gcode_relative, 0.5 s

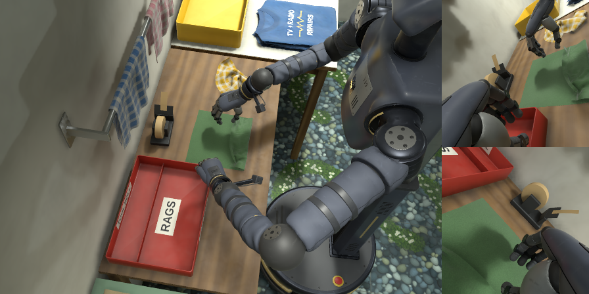R 459 -166 846, 2 1 -100, 98 22 2, 33, tips 15 25 123, 21 72 125, 4 74 125, -12 74 121, -28 75 109. L 480 97 896, 9 -24 -97, -44 86 -26, 23, tips 15 -28 124, 21 -66 125, 4 -66 125, -12 -66 122, -28 -68 109. Base. Camera 427 765 2099, 3 -54 -84, -99 -10 3

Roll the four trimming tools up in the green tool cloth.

T1 G91 G1 X45.6 Y-38.7 Z3.0 A0.1 B0.0 C8.1 S23.5
T1 M100 (thumb) 0.1 5.5 -0.5
T1 M100 (index) 0.0 -4.0 0.1
T1 M100 (middle) 0.0 -2.2 0.1
T1 M100 (ring) 0.1 -1.8 0.0
T1 M100 (little) -0.1 -2.0 0.0
T2 G91 G1 X26.0 Y-67.4 Z1.0 A5.9 B2.2 C15.7 S29.1
T2 M100 (thumb) 0.4 3.4 0.0
T2 M100 (index) 0.0 -2.5 0.0
T2 M100 (middle) 0.0 -2.5 0.0
T2 M100 (ring) 0.0 -2.5 0.0
T2 M100 (little) -0.1 -2.5 0.1
